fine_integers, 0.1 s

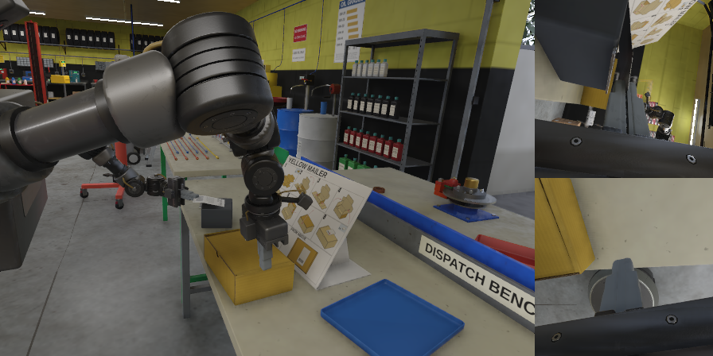R 553 -222 962, 14 11 -98, 5 -99 -10, 0. L 561 409 892, 54 -84 -2, 2 -1 100, 0. Base. Camera 269 -794 1327, 42 86 -28, 90 -43 5
55305,-22157,96172,-30264,-575,-2097,0,56089,40881,89206,15390,4674,4354,0,0,0,0

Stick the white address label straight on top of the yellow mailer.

55244,-22164,96210,-30268,-577,-2110,0,55749,41303,91879,15589,4921,4139,0,-4,0,2
